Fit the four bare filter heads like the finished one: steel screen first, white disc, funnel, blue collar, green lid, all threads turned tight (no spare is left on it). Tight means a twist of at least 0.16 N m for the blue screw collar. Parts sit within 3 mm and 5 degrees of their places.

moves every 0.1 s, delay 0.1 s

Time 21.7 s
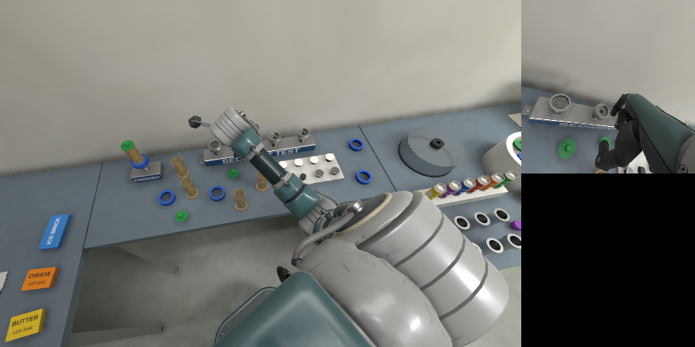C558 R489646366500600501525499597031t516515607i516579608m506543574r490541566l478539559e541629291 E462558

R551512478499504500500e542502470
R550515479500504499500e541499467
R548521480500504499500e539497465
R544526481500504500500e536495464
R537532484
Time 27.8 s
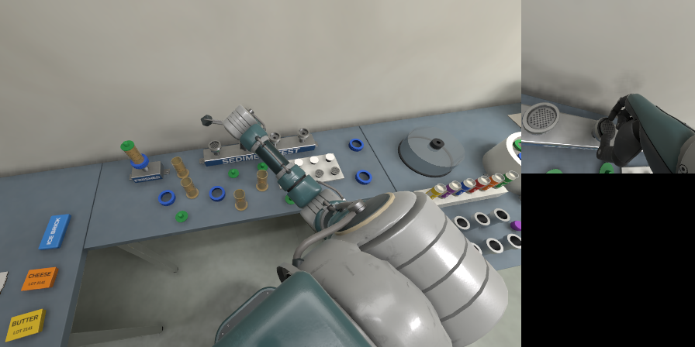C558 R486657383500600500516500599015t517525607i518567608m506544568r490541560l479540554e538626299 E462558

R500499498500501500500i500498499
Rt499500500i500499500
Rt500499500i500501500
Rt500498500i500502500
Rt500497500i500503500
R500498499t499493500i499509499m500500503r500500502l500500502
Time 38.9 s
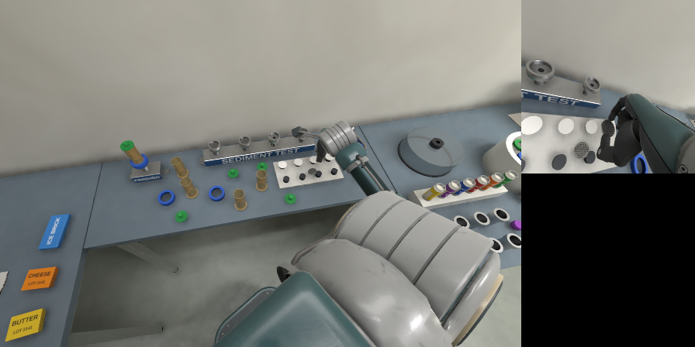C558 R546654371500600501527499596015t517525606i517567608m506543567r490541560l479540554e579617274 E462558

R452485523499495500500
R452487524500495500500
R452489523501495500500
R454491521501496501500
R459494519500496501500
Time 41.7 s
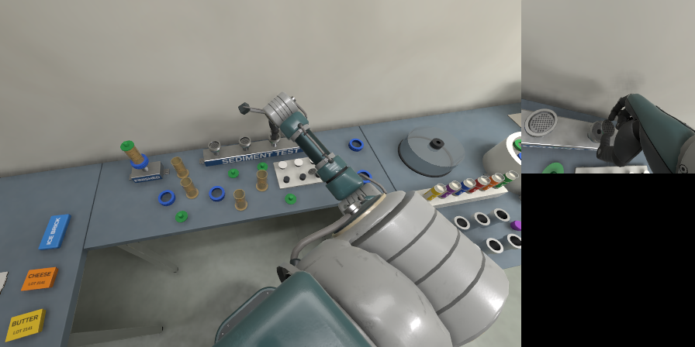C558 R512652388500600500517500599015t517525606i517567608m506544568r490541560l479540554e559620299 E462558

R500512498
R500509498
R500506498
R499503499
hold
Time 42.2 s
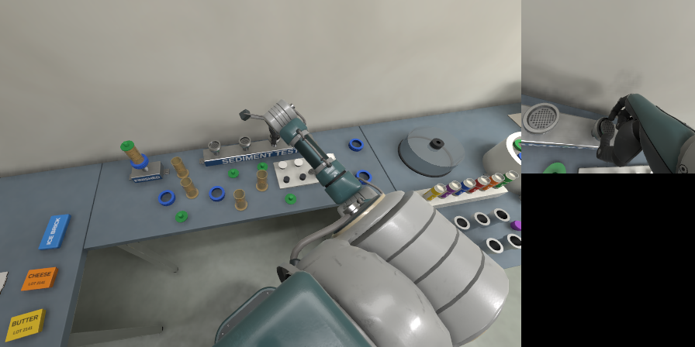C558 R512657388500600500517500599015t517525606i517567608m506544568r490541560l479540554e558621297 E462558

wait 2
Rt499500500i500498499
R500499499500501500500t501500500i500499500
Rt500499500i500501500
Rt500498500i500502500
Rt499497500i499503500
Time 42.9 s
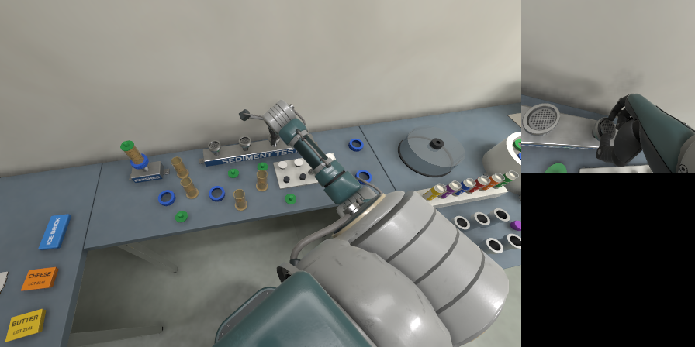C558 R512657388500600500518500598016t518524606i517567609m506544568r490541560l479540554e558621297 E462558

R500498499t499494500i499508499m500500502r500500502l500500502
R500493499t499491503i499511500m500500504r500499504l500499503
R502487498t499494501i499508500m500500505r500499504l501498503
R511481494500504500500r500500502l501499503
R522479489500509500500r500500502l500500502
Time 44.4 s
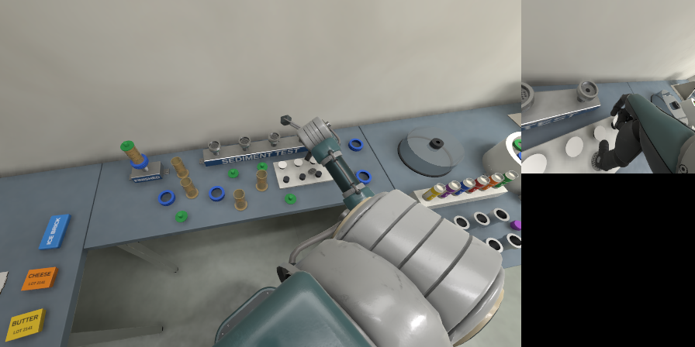C558 R548664372500600500563500578031t516515607i516579608m506543574r490540566l479539559e568624277 E462558

R500513499500500500500
hold
hold
hold
hold
R501490498501497498500t500503499i500499500
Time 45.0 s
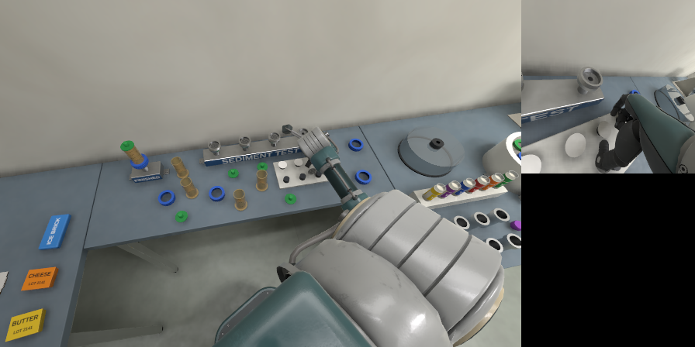C558 R549669372500600500563500577031t516515607i516579608m506543574r490540566l479539559e568625276 E462558

R502482496502493496500t500503500i500497500m500500499l500500499
R504481495503489494500t500501499i500498499m500500501l500500501e521489495
R504486494504486492500t500501499i500500499m500500501l500500501
R504491494504484491500t501505499i501497499m500500498r500501499l500501499
R504493494505483491500t500501500i500498500m500500499r499500500l501500500
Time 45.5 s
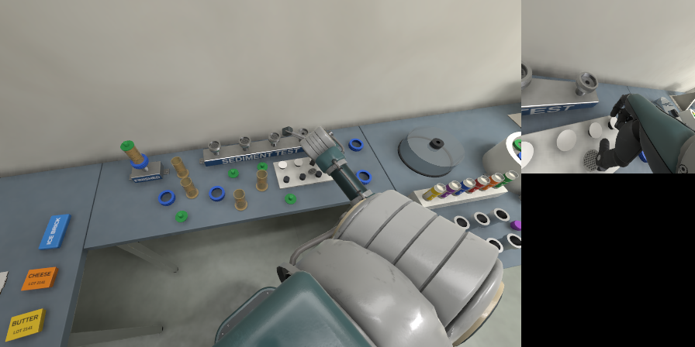C558 R551662371510599505548491587027t516518606i516577608m506543575r490540566l478539560e577620273 E462558

R504495494505483491500t500502500i500496499m500500498r500500499l501500498
R504495493504483491500t500499500i499500500m500500501r500500501l500500501
R505497493504483491500i500501500
R505497494505483491500l500500501
R504499494505484491500m500500501e520481491
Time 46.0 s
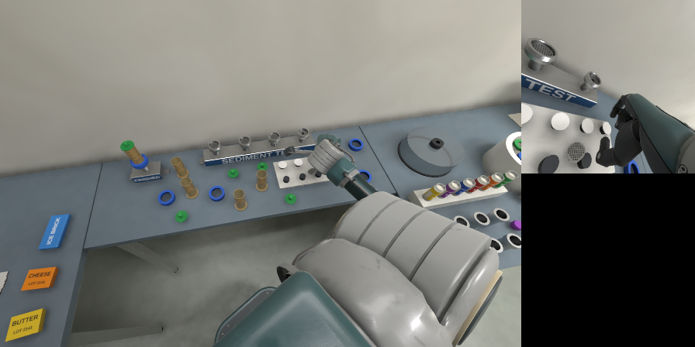C558 R554660368522596518517478596025t516519606i516575607m506543574r490540566l478539560e587612266 E462558

R504499494505484491500e519481492
R505500494504483491500
R505500493504483491500
R505500494505484491500
R505501493505484491500
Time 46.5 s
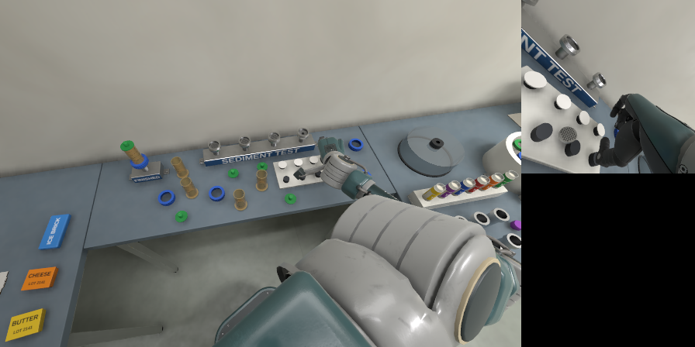C558 R556660366530590533483471594025t516519606i516575607m506543574r490540566l479539560e596603262 E462558

R505501494504484491500
R505501494504483491500
R505502494504483491500
R505502494505483491500
R505502494505484491500
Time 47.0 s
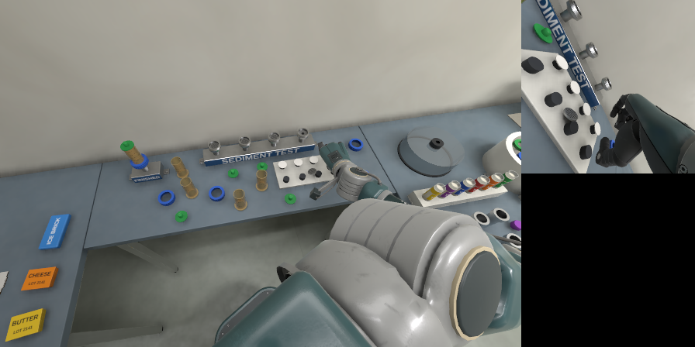C558 R559660364531581549451470582025t516519606i516575607m506543574r490540566l479539560e600596256 E462558

R506503493504484491500
R506504493504484491500
R506505494504483491500
R506505495505483491500
R507507494504484492500
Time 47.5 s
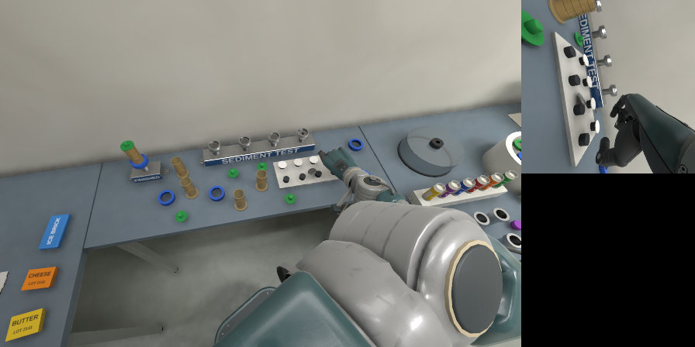C558 R562662361527572564424475560025t516519606i516575607m506543574r490540566l479539560e600596250 E462558

R506509494503488493500
R505510495503491495500
R502507497
hold
R499499501500500500500
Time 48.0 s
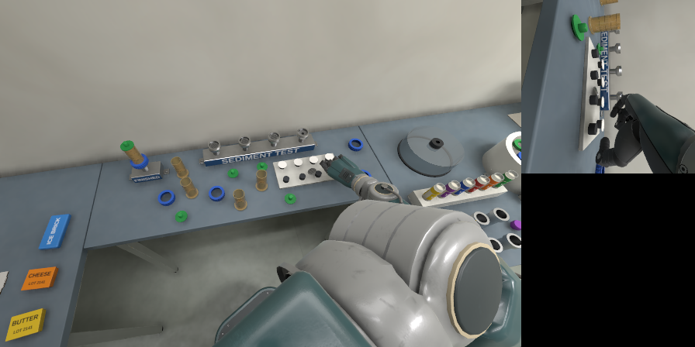C558 R565666359521567571413479545025t516519606i516575607m506543574r490540566l479539560e596600244 E462558

hold
hold
hold
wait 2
R497500500
hold
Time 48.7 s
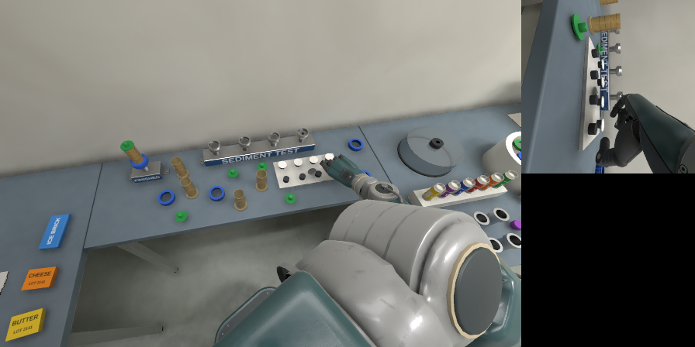C558 R565666359521567571413479545025t516519606i516575607m506543574r490540566l479539560e596600245 E462558

hold
hold
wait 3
R497494502499504502500t499496501i499504501
R495489503498508504500
R494490504496512506500
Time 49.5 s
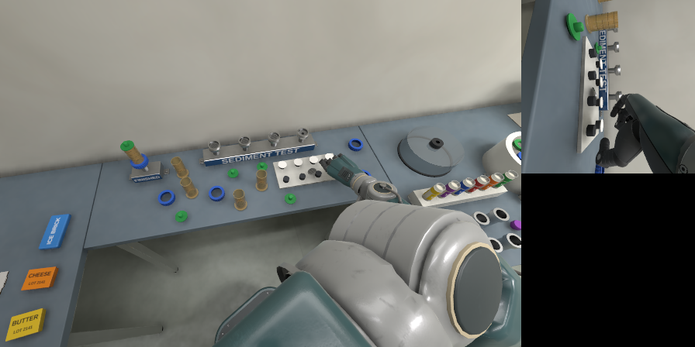C558 R564664360523568569417477550029t516516607i516578608m506543574r490540566l479539560e598598247 E462558

R493493504496515508500
R492495506496517509500e506494517
R492497505496517509500
R493498505496516509500
R493498505496516509500
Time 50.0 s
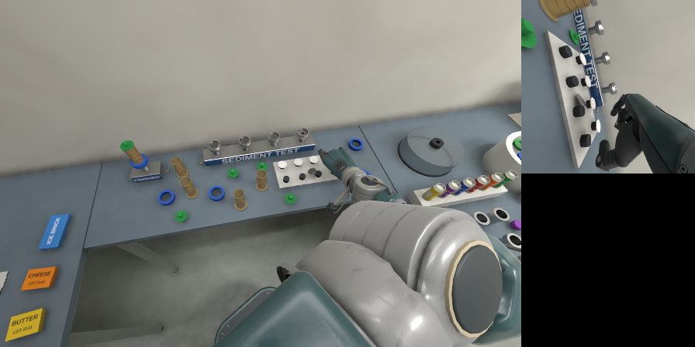C558 R561662362530577556439470573031t515515607i516579608m506543574r490540566l479539560e601595254 E462558

R493498505495516509500
R493498505495516509500
R494500505496517509500
R494500505496517508500
R494500505496516508500e491512512
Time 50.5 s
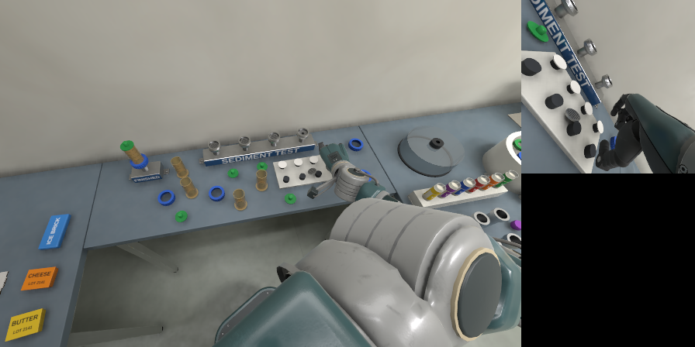C558 R558662364531586540469469590031t515515607i516579608m506543574r490540566l479539560e597601259 E462558

R494500505496516509500
R494501506496516509500
R494501505495516509500
R494500505495516509500
R494501505496517509500
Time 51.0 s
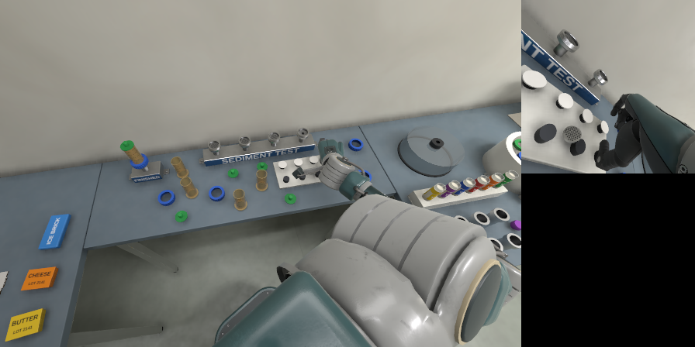C558 R556662367526594524502474597031t515515607i516579608m506543574r490540566l479539560e591609264 E462558

R494502505496517508500
R494502505495516508500
R494502505495516509500
R495502505496516509500e482512513
R495503505496517509500e481512513
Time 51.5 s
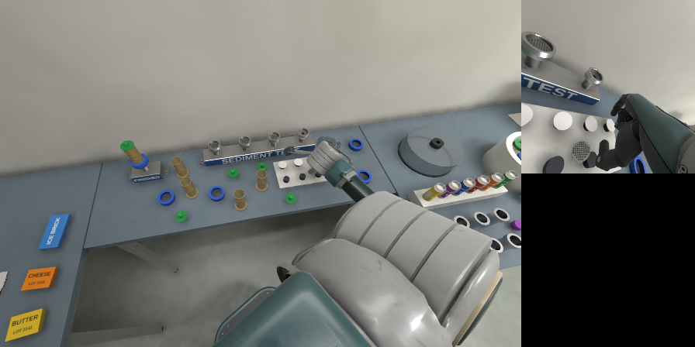C558 R553664369515598510534485593031t515515607i516579608m506543574r490540566l479539560e581617270 E462558

R495504505496517508500
R494505505496516508500
R494506505496515508500
R495508504497513507500
R496510503498509505500
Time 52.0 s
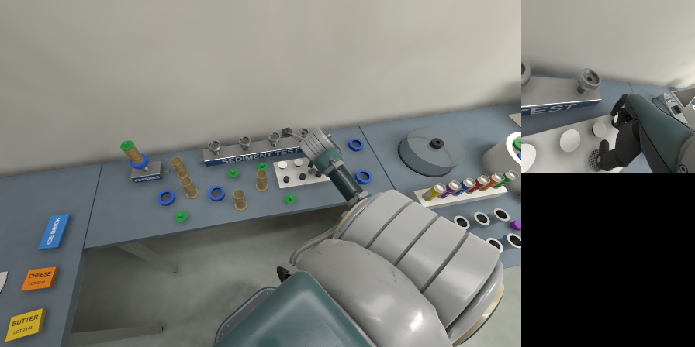C558 R550668372502600501560498580031t515515607i516579608m506543574r490540566l479539560e570624275 E462558

R497506501499504502500
hold
R500499499500500500500
hold
hold
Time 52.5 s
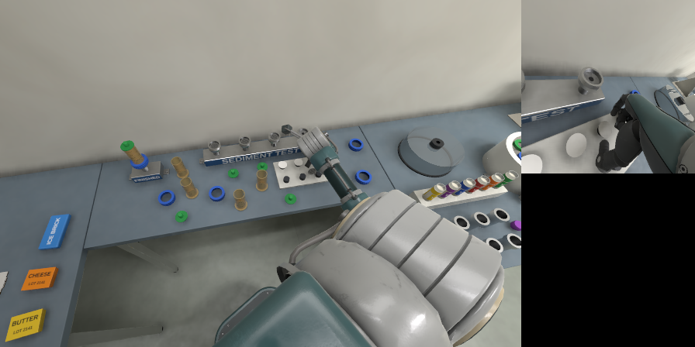C558 R549669372500600500563500578031t515515607i516579608m506543574r490540566l479539560e568625276 E462558

hold
hold
hold
R500499498
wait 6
R501505499t501505499i501495499
R501509499
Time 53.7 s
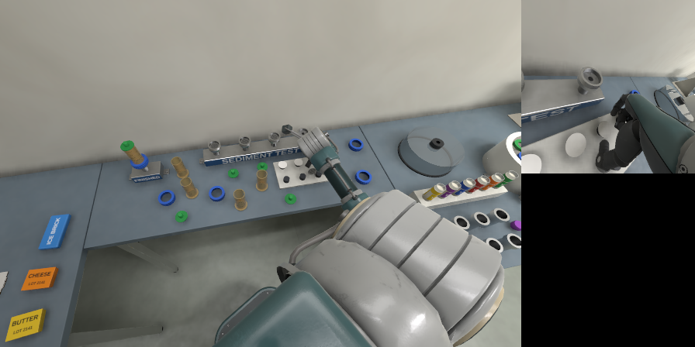C558 R549670372500600500563500578029t516516607i516578608m506543574r490540566l479539560e568625276 E462558

R500508499
R500504500t501504500i501495500
Ri500495500
Ri500495500
Ri500495500
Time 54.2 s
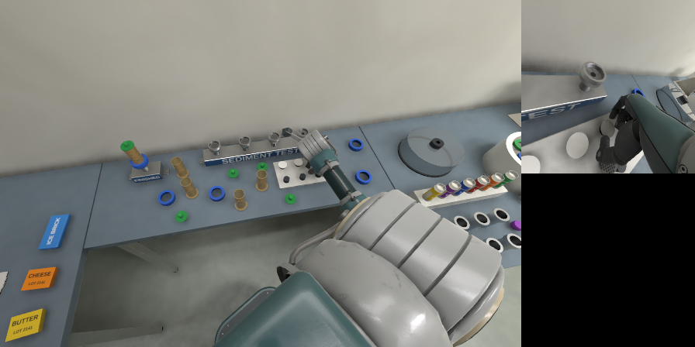C558 R549673372500600500563500578019t517523607i517570607m506543574r490540566l479539560e567625276 E462558

Rt500502500i500495500
Rt500503500i500495500
Ri500498500
Rt500501499i500498499m500500499r500500499l500500499
R499499499t500503498i500497498m500500497r500500497l501500497
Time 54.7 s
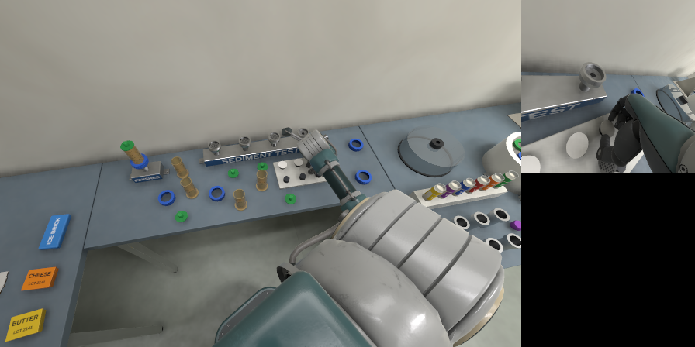C558 R549672372500600500563500578016t517524607i517566608m506543574r490540566l479539560e567625276 E462558

R499495499i501496498
R499488499t500504499i501495499m500500497r500500497l501500497
R497476500500499500500m500500497r500500497
R492466502500497500500i501494498m500500497l500500498e507493511
R482461507500493500500m500500497r500500497l500500498
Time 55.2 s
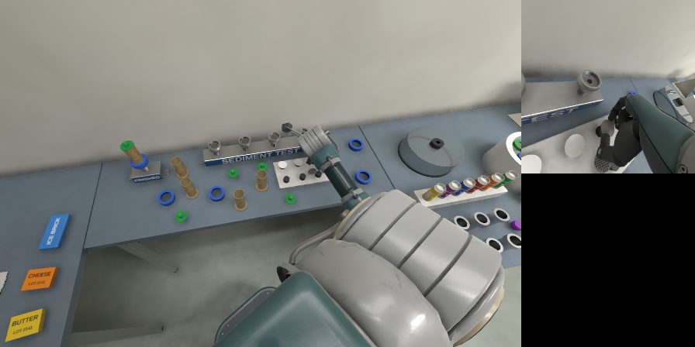C558 R548664373500600500562500579015t517525607i517567609m506543569r490540561l479539555e569624278 E462558

R472462511500488500500
R463467514500484500500m500500497r500501498l500501498
R459474516500483500500
R458481517500482500500
R458487517500482500500m500501499r499501499l500501499
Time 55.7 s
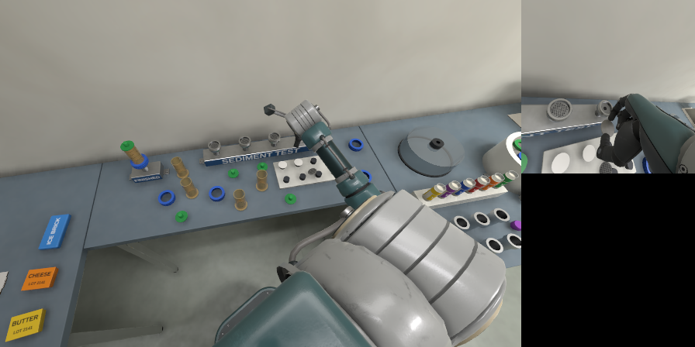C558 R529648381501600500538500592015t517525607i517567609m506543565r490541558l479540553e566620291 E462558

R459492516501483501500
R462496515501485501500
R471502510500489500500
R482506506500494500500
R491505502
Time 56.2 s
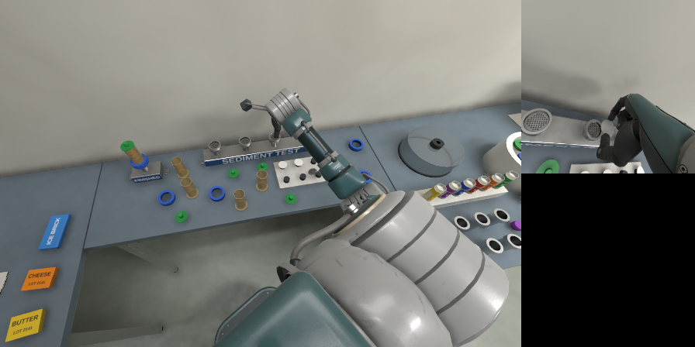C558 R513648388501600499517500599015t517525607i517567609m506544565r490542558l478541552e559619300 E462558

hold
hold
hold
hold
R501504499e504499500
R501509499
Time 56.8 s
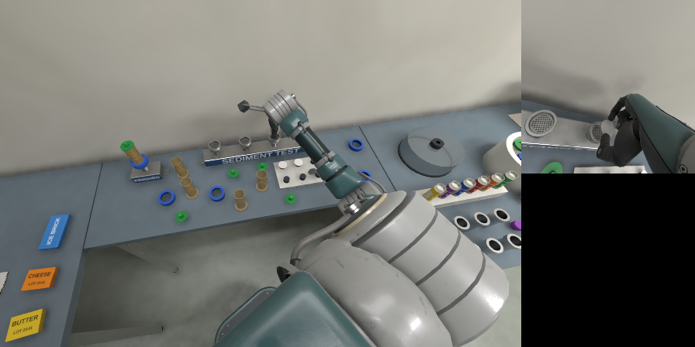C558 R512649388500600500516500599015t517525607i517567609m506544565r490542558l478541552e559619300 E462558

R501512499
R500513498
R500512498
R500509498
R500506499
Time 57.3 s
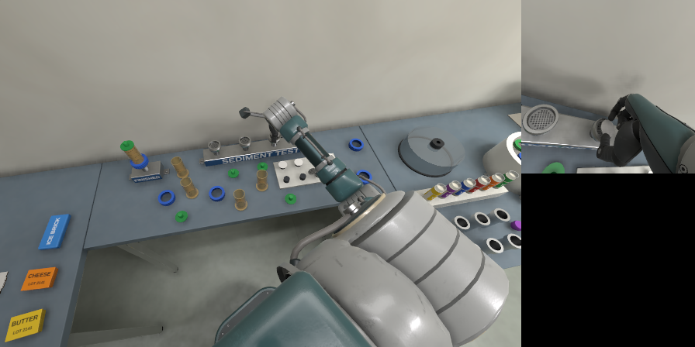C558 R513655388501600500516500599015t517525607i517567609m506544565r490542558l478541552e559620298 E462558

R499503499
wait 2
R500499499
hold
Rt500502499i501495498
Rt500501499i500498499
R500499499500501500500t500499500i500501500
Rt500498500i500502500
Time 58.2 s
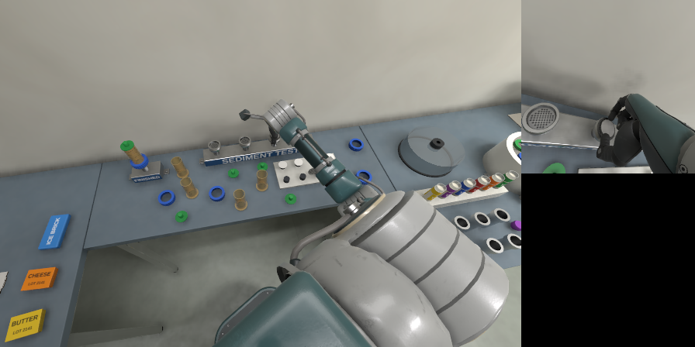C558 R513656388500600500516500599015t518525607i517567609m506544565r490542558l478541552e558620298 E462558

Rt500497500i500502500
R500499498t499495500i499506500m500499503r500500502l500500502
R500498498t498491502i498510499m500499506l501498503
R500494498t499493501i499509500m500500506r500499506l501497503
R501489498t499496500m500500505l501499503
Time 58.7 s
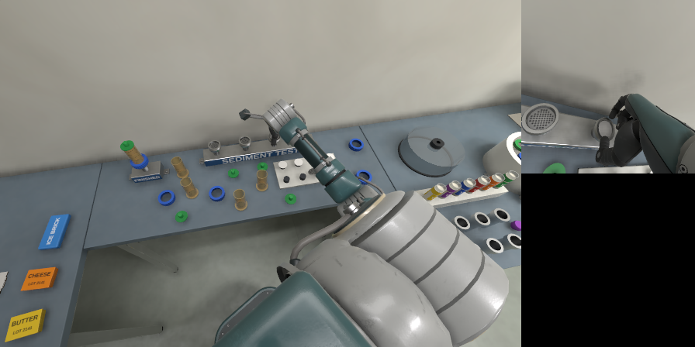C558 R513656388500600499517500598027t516517608i516575608m506543569r490541560l479540555e558620298 E462558

R507482493501502499500i500502500m500500504r500499505l500499503
R515480486500505498500r500500502
R526488477500510497500r500500502l500500502
R535501470499513496500
R538512467499514495500
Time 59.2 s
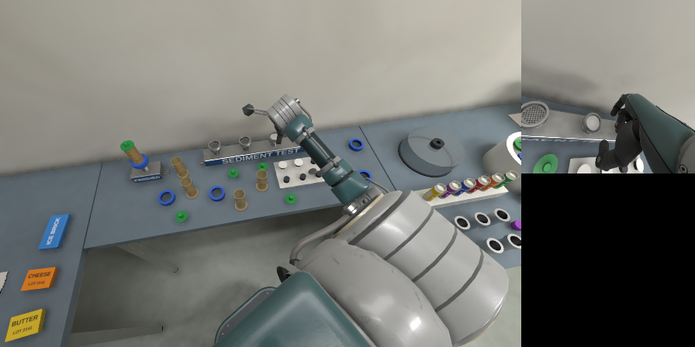C558 R521649382503600500527499596031t516515607i516579608m506543574r490540566l478538559e564620292 E462558

R537518468499514495500e518502472
R536522469499513495500l501500501
R534524471499512495500
R531525473499511495500
R527524477499509496500
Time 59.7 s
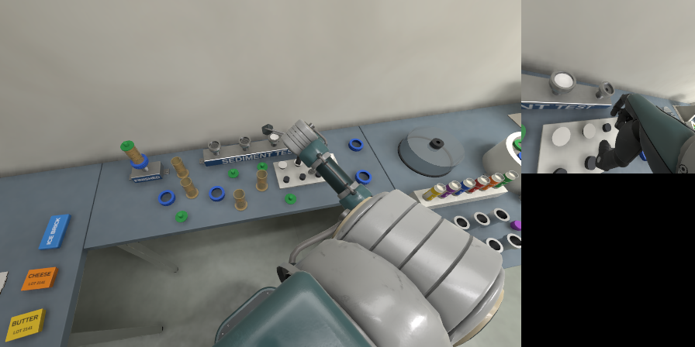C558 R540660366511599497549497587031t516515607i516579608m506543574r490540566l479539560e572622277 E462558

R519520483500506498500
R511515490500503499500
R504509495
R501503498
hold
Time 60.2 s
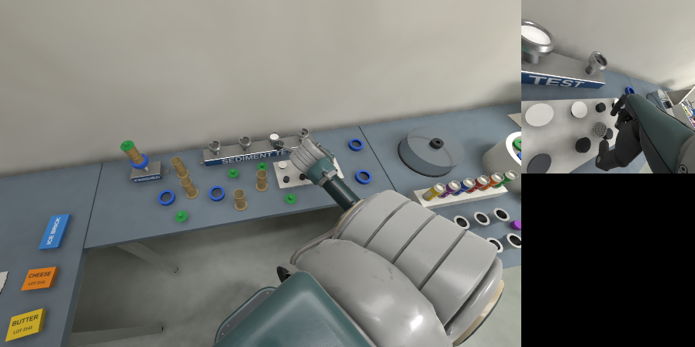C558 R547668360514599495555497584031t516515607i516579608m506543574r490540566l479539560e573623271 E462558

hold
hold
R499503500t501503500i500499500
R499507500t500503500i500497499m500500499r500500499l500501499
R499510499t500502499i500498499m500500501r501500500l500501500
R499511499t500499500i500499500m500500501r501500500e501499500
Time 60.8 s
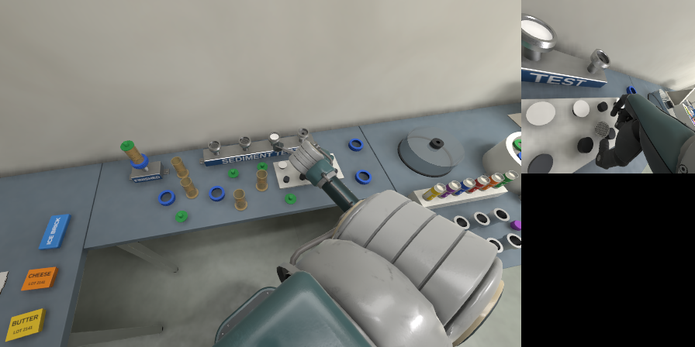C558 R547671360514599495555497584028t516518607i516577608m506543574r490540566l479539559e572623271 E462558

R499509499t501504499i501496499m500500499r500500498l500500499
R500506499t500501500i500499500m499500500r499500500l500499500
R500503499t500504499i500497499m500500498r499500499l500500499
R499501499t500500499i500500501m500500501r500500501l500500501
hold
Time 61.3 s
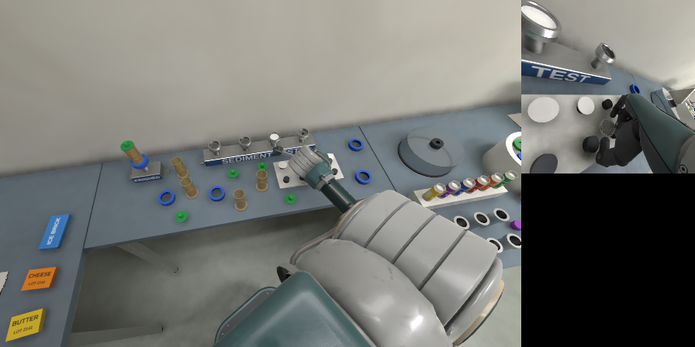C558 R547674360514599495555497584023t516520606i516574607m506543573r490540565l478539559e572623271 E462558

Rt500499500m500500501
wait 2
R500500499501499500500t501504500i501495499
hold
R500499499500499499500i500495500
Ri500495500
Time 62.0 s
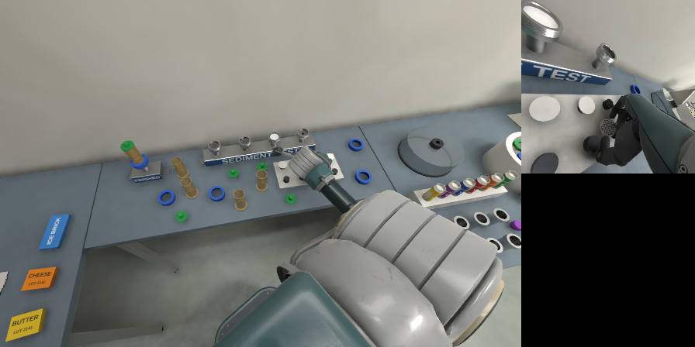C558 R547674360514599496554496584019t517523606i517570607m506543574r490540566l478539560e572623271 E462558

Rt500503500i500495500
Ri501495500
Rt500499500i500499500
Rt500502499i500497499m500500498r500500499l501500499
R500499499t500503499i500497498m500500497r500500497l501500497
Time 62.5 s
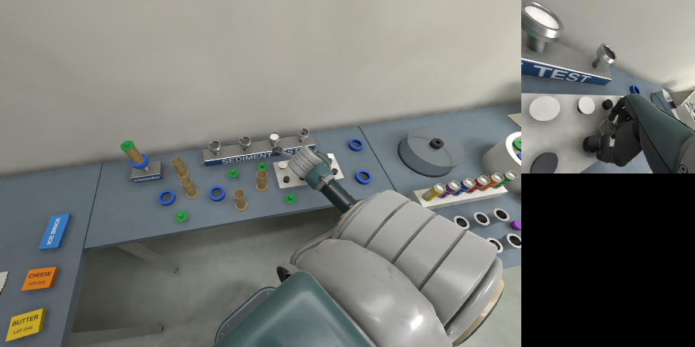C558 R547674360515599496554496584017t517523606i517566608m506543574r490540566l478539560e572623271 E462558

R500497499500501500500t500504499i501496498m500500497
R500494499i501495498m500500497r500500497l501500497
R499492499m500500497r500500497l500500498
R500491499t500502499i501496499m500500497l500500498
R500491499m500500497r500501498l500501498
